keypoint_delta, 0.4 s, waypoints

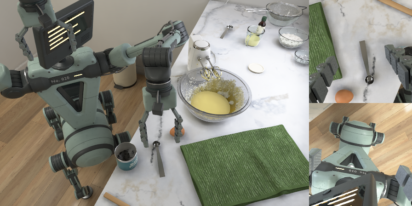R -317 416 603, 0 100 0, -92 0 -39, 116. L 22 555 379, 6 94 -34, -99 0 -17, 80. Camera 720, 0 73 69, 100 0 0

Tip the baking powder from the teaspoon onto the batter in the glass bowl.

done
